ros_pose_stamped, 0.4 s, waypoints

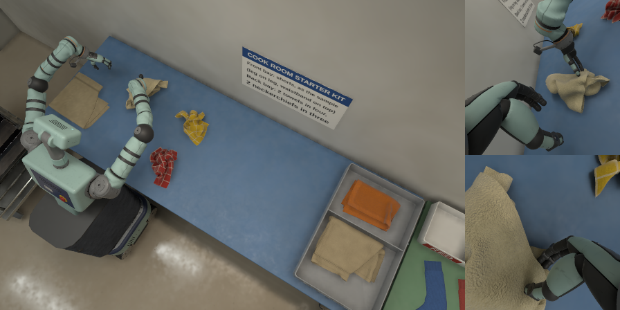R 640 -7 48, -6 70 -71, 6 -71 -70, 37, tips 12 15 105, 18 64 106, 3 64 105. L 648 190 203, 0 0 -100, -57 82 0, 49, tips 13 -8 104, 17 -70 105, 3 -70 105. Base. Camera 115 -969 1707, 28 19 -94, 51 -86 -2
right_pose: {position: {x: 0.6396, y: -0.0069, z: 0.0475}, orientation: {x: -0.924, y: -0.037, z: 0.016, w: 0.380}}
right_gripper: {position: 0.0365}
right_thumb: {thumb_x: 0.0124, thumb_y: 0.0149, thumb_z: 0.1047}
right_index: {index_x: 0.0176, index_y: 0.0641, index_z: 0.1055}
right_middle: {middle_x: 0.0033, middle_y: 0.0639, middle_z: 0.1051}
left_pose: {position: {x: 0.6479, y: 0.1900, z: 0.2027}, orientation: {x: 0.300, y: -0.954, z: 0.002, w: 0.000}}
left_gripper: {position: 0.0491}
left_thumb: {thumb_x: 0.0127, thumb_y: -0.0085, thumb_z: 0.1042}
left_index: {index_x: 0.0175, index_y: -0.0703, index_z: 0.1052}
left_middle: {middle_x: 0.0032, middle_y: -0.0701, middle_z: 0.1051}
base: {forward: 0.0000, left: 0.0000, turn_left: 0.000}

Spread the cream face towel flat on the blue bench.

right_pose: {position: {x: 0.6382, y: -0.0007, z: 0.0455}, orientation: {x: -0.924, y: -0.037, z: 0.016, w: 0.380}}
right_gripper: {position: 0.0368}
right_thumb: {thumb_x: 0.0123, thumb_y: 0.0146, thumb_z: 0.1047}
right_index: {index_x: 0.0175, index_y: 0.0641, index_z: 0.1058}
right_middle: {middle_x: 0.0033, middle_y: 0.0644, middle_z: 0.1051}
left_pose: {position: {x: 0.6475, y: 0.1902, z: 0.2026}, orientation: {x: 0.300, y: -0.954, z: 0.002, w: 0.000}}
left_gripper: {position: 0.0490}
left_thumb: {thumb_x: 0.0127, thumb_y: -0.0079, thumb_z: 0.1041}
left_index: {index_x: 0.0174, index_y: -0.0705, index_z: 0.1052}
left_middle: {middle_x: 0.0033, middle_y: -0.0702, middle_z: 0.1051}
base: {forward: 0.0000, left: 0.0004, turn_left: 0.000}
